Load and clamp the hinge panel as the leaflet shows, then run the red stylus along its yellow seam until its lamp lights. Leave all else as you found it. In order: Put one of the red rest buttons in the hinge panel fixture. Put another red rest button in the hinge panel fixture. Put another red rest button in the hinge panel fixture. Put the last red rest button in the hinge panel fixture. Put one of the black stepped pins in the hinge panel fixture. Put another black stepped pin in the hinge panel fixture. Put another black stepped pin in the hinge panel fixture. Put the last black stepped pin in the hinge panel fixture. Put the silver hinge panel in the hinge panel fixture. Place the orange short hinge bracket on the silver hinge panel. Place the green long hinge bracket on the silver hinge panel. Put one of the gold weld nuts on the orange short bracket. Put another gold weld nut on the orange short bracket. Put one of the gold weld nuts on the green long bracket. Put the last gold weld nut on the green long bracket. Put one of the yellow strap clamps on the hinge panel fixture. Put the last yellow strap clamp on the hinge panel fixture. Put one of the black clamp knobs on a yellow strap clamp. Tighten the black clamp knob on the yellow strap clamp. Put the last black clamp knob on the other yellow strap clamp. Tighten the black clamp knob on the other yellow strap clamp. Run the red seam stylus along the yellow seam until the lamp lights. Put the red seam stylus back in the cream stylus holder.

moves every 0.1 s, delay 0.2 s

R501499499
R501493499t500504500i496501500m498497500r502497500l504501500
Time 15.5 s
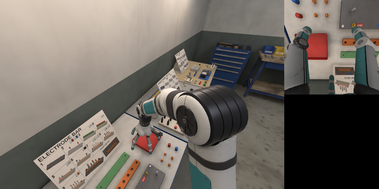C535 R503668371500600500400500494158t500410647i585472647m553573647r447573647l415472647e531542296 E496535

R501484499t500507500i493502500m496494500r504494500l507502500
R501469499t500510500i491503500m494492500r506492500l509503500
R502455499t500510500i491503500m494492500r506492500l509503500
R507448496500504500500t500508500i490503500m494492500r506492500l510503500
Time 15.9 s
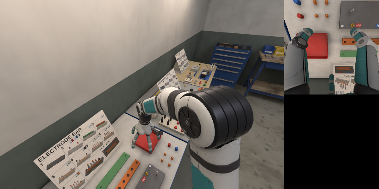C535 R503664370500600500400500494152t500416647i580474647m549568647r451568647l420474647e532541294 E496535

R515449490500510500500t500506500i490503500m494492500r506492500l510503500
R526460484500519500500t500505500i490504500m494491500r506491500l510504500
R537476477499527500500t500506500i490504500m494491500r506491500l510504500
R543488473499531500500t500507500i490504500m494491500r506491500l510504500
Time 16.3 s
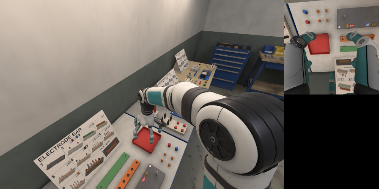C535 R507643368500600501400500504128t500426647i568478647m542558647r458558647l432478647e537537283 E496535

R545493472500533500500t500507500i490503500m493491500r507491500l510503500
R545496471500533500500t500508500i489503500m493491500r507491500l511503500
R544497472499532499500t500508500i489503500m493491500r507491500l511503500
R537498477499527499500t500509500i489504500m493491500r507491500l511504500
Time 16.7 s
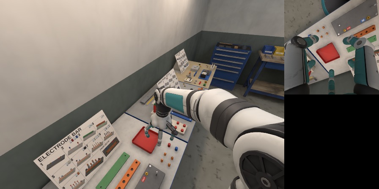C535 R524638357499600501413499548105t500435647i556482647m534547647r466547647l444482647e543534267 E496535

R526498484499519499500t500508500i489504500m493491500r507491500l511504500
R515499491499511499500t500509500i489504500m493490500r507490500l511504500
Rt500510500i489504500m493490500r507490500l511504500
R502500499500500500500t500511500i489503500m493490500r507490500l511503500
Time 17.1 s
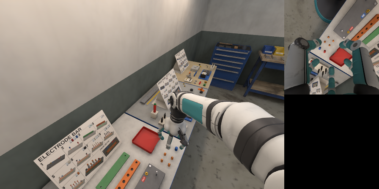C535 R538637349500600500435500576080t500445647i543486647m526536647r474536647l457486647e544535256 E496535

Rt500511499i488503499m493490499r507491499l512503499
Rt500511499i489503499r505493499l511503499
Rt500511500i494502500m497495500r503495500l506502500
Rt500511500i496502500m497496500r503496500l504502500
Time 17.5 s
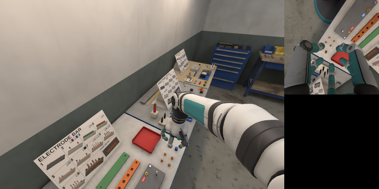C535 R538637348500600500436500576052t500459647i529490647m518525647r482525647l471490647e544535255 E496535

Rt500511500
Rt500503499i493502498m496494498r504494498l507502498
R502499500t500511494i481506490m488484490r512484490l519506490
Rt500502500i500500501m500501500r500500501l500500501
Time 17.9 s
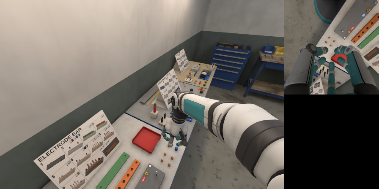C535 R538637348500600500435500576036t500472647i524492647m515520647r485520647l476492647e544535255 E496535

Rt500503499i497501499m498498499r502498499l503501499
Rt500508497i492503495m495493495r505493495l508503495
Rt500498502i506498502m504505503r496505502l494498502
Rt500497503 B501497501
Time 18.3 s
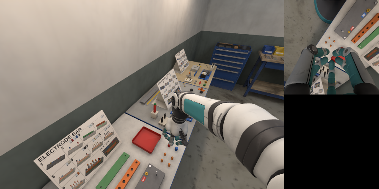C535 R539637348500600500435500576023t500477644i516495644m510514644r490514644l484495644e544535255 E496535

B502493504
B504489507
B506484509
B507479511
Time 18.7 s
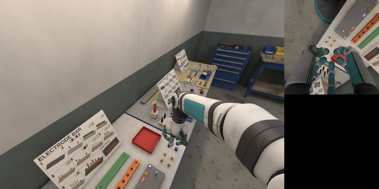C535 R539637348500600500435500576031t500476646i522493646m514519646r486519646l478493646e544535255 E496535

B509475513
B511471516
B512467518
B513463520
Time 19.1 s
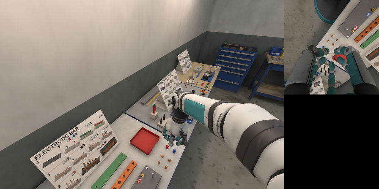C535 R539637348500600500435500576032t500476647i523493646m514520647r486519646l477493646e543535254 E496535

B515459523
B516455525
B518451527
B519448528
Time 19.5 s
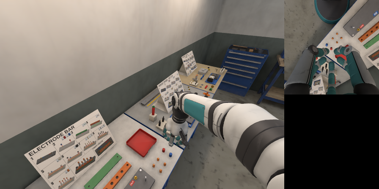C535 R539637348500600500435500576032t500476647i523493646m514520647r486519646l477493646e542535254 E496535

R501500500 B520445530
B521443532
B523440533
B524438534
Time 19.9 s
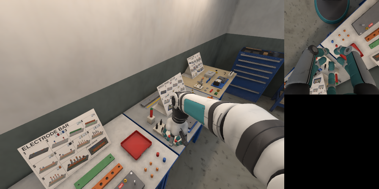C535 R539637348500600500435500576032t500476647i523493646m514520647r486519646l477493646e541535254 E496535

B524436536
B525434537
B526432538
B526431538
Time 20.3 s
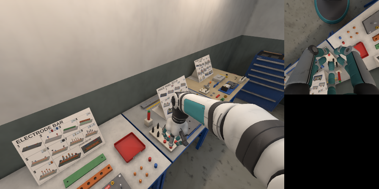C535 R539637348500600500435500576032t500476647i523493646m514520647r486519646l477493646e541535253 E496535

B526430539
B527429539
B527428540
B527428540
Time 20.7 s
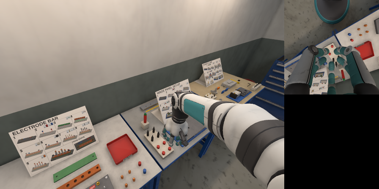C535 R539637348500600500435500576032t500476647i523493646m514520647r486519646l477493646e541535253 E496535

B527429539
B527430539
B527430539
B526431538
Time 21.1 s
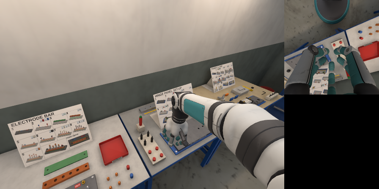C535 R539637348500600500435500576032t500476647i523493646m514520647r486519646l477493646e540535253 E496535

B526432537
B525434537
B524436536
B523438534
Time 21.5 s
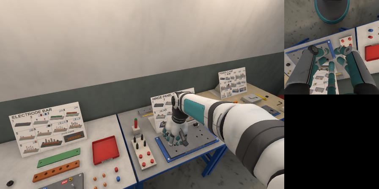C535 R539637348500600500435500576032t500476647i523493646m514520647r486519646l477493646e541535254 E496535

B522440533
B521443532
B520446530
B519449528
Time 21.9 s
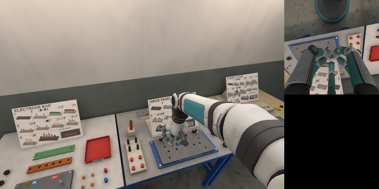C535 R539637348500600500435500576032t500476647i523493646m514520647r486519646l477493646e541535254 E496535

B518452526
B516456524
B515460522
B513464520
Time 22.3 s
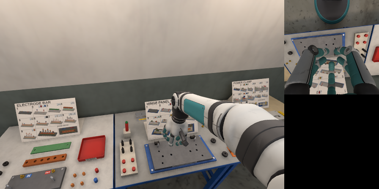C535 R539637348500600500435500576032t500476647i523493646m514520647r486519646l477493646e542535254 E496535

B512467518
B510471516
B509476514
B507481511
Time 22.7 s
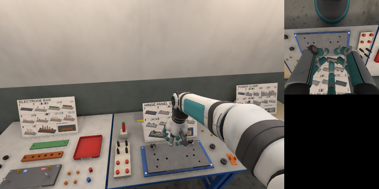C535 R539637348500600500435500576032t500476647i523493646m514520647r486519646l477493646e542535254 E496535

B505485508
B503489506
B502494503
hold
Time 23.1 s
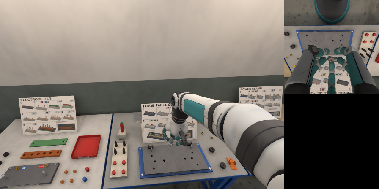C535 R539637348500600500435500576032t500476647i523493646m514520647r486519646l477493646e543535254 E496535

hold
hold
hold
hold
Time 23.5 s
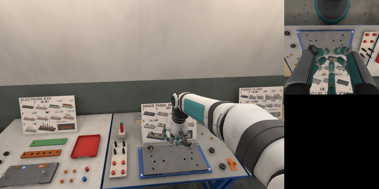C535 R539637348500600500435500576032t500476647i523493646m514520647r486519646l477493646e544535255 E496535

E495505
E475525
E449552
E429573
E428574
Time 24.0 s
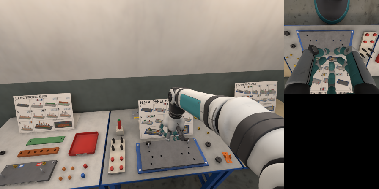C538 R533636351500600500432500573032t500476647i523493646m514520647r486519646l477493646e543534258 E493538

E449553
hold
hold
hold
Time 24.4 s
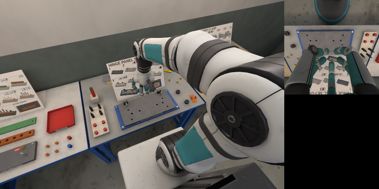C554 R499631359500600500414500552032t500476647i523493646m514520647r486519646l477493646e534529272 E478554

hold
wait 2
R495505497500501500500
R488512493500503500500
R477521488500506500500
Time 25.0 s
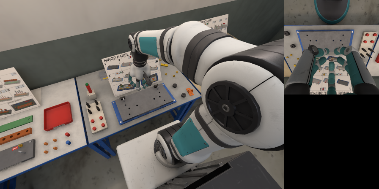C555 R496631359500600500413500550032t500476647i523493646m514520647r486519646l477493646e533528273 E477555

R469528484500508500500
R465533482500509500500
R464534481500509501500
R464534481500509501500
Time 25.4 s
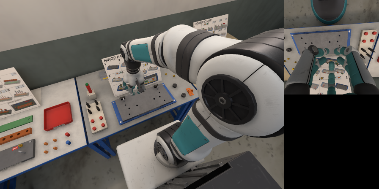C555 R487639354501600500418501557033t500476647i523493646m514520647r486519646l477493646e532528277 E477555

R464533481500509501500
R463533481500509501500
R463533481500509501500
R464533481500509501500
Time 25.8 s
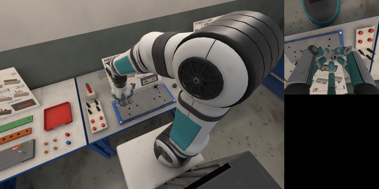C555 R471654346501600500426501567033t500476647i523493646m514520647r486519646l477493646e524528287 E477555

R464533481500509501500
R464534481500509501500
R463534482500509502500
R464533482500509502500
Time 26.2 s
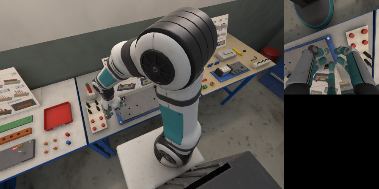C555 R455669338501600500436501576033t500476647i523493646m514520647r486519646l477493646e510532296 E477555

R466531482500508501500
R474524486500506501500
R483515491500505501500
R492506496
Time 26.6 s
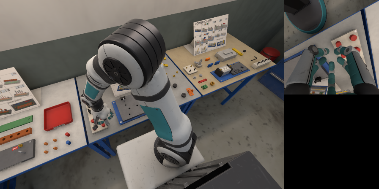C555 R440683330501600500446500584033t500476647i523493646m514520647r486519646l477493646e493539301 E477555

hold
hold
hold
hold
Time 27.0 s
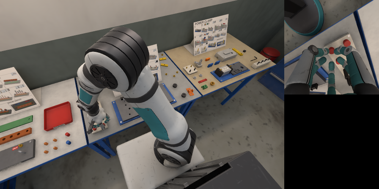C555 R435687327500600500450500586033t500476647i523493646m514520647r486519646l477493646e488542301 E477555

R501504499
R501510499
R501516499
R501517499t500502500i499500500m499498500r501499500l501500500
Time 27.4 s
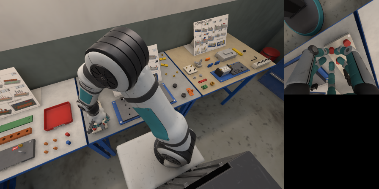C555 R435688327500600500450500586033t500476647i523493646m514520647r486519646l477493646e488542302 E477555

R501514498t500505500i496501500m497496500r503497500l504501500
R501509499t500505500m497496500
R501505500t500505500i496502500m497496500r503496500l504502500
R501501500t500505500i496502500m497495500r503496500l504502500
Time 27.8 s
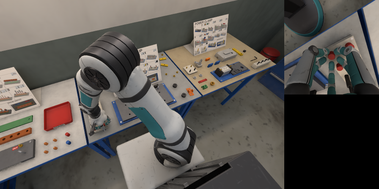C555 R435695327500600500450500586029t500478647i522493646m513518647r486519646l478493646e483545304 E477555

Rt500505500i496501500m497495500r503496500l504502500
Rt500501500i495501500m498497500r503496500l505501500
Ri495501500m499499499r500500499l501500500
Rt500504498i498501498m497496497r502497498l503501498
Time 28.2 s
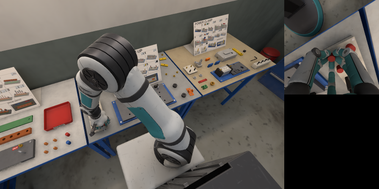C555 R435696327500600500450500586019t500483647i517495647m510514648r489515647l482495647e482546304 E477555

R502498499t500508497i494502496m494492495r505493496l507503496
R502492500t500510495i490504493m491488493r508489493l512504493
R502484500t500510495i488504493m491487492r508488493l513504493
R506475502
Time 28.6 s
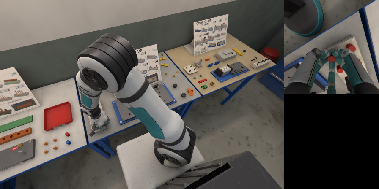C555 R435696327500600500450500586018t500484647i516495646m510514647r490515647l483495647e482546304 E477555

R513470505
R525477511m491488492
R535487516
R542495519
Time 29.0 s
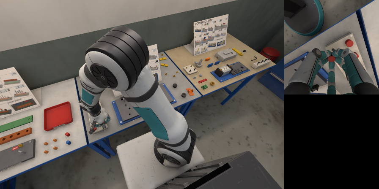C555 R438687328500600500450500586017t500484647i515495646m510513647r490514647l484495646e490541301 E477555

R544499520
R546501520
R545500520
R544501519
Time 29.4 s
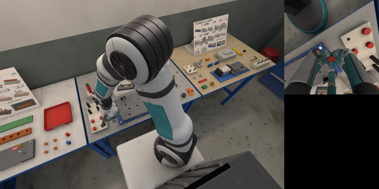C555 R454684336500600500450500586017t500484647i515495646m510513647r490514647l484495646e500537303 E477555

R542503518
R532504514
R521503509
R511502504
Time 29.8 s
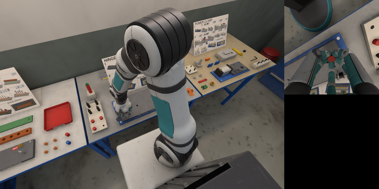C555 R472685344500600500450500586017t500484647i515495646m510513647r490514647l484495646e507535306 E477555

R504500501
Ri489503494r509490493l512505493
hold
R501500499
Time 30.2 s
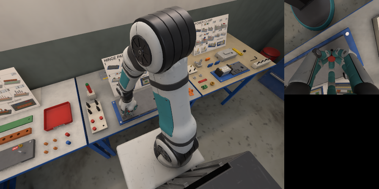C555 R477686347500600500450500586017t500484647i515495646m510513647r490514647l484495646e509535307 E477555

R501503499
R501507499
R501510500
R501511500
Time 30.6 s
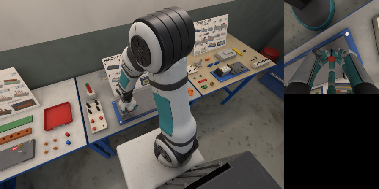C555 R477687347500600500450500586017t500484647i515495646m510513647r490514647l484495646e508535308 E477555

R502509500
R502508499
R502508499
R501507499
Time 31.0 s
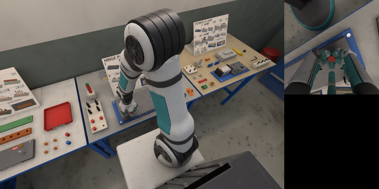C555 R477691347500600500450500586017t500484647i515495646m510513647r490514647l484495646e505537311 E477555

R501504499
hold
hold
R501499500t500505498i495502498m495494497r504494497l506502497
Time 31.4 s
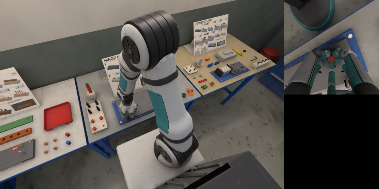C555 R477695347500600500450500586017t500484647i515495646m510513647r490514647l484495646e503539314 E477555

Rt500499500i499500500m500499500r500499500l501500500
Ri501500500m500501500r500501500l499500500
Rm500501500r500501500
Rt500500499i501500499m500501499r500501499l499500499
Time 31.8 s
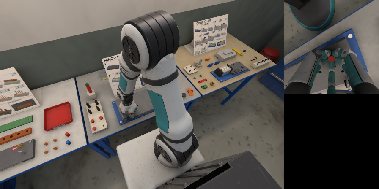C555 R477694347500600500450500586019t500483647i516494647m510514648r490514647l483495647e503539314 E477555

Rt500499499m501501499r499501499
Rt500495499i505498499m503504499r497504499l495499499
Rt500492500i507498500m505506499r496505500l494498500
R501496499t500494500i506498501m503505500r497504500
R500488499t500498500i503499501l498499501
R496481499
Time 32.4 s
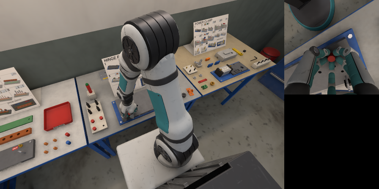C555 R477694347500600500450500586028t500478646i520493646m513517646r487518646l479494646e503539314 E477555

R484477497
R470479495
R457488494r500499500
R450497493
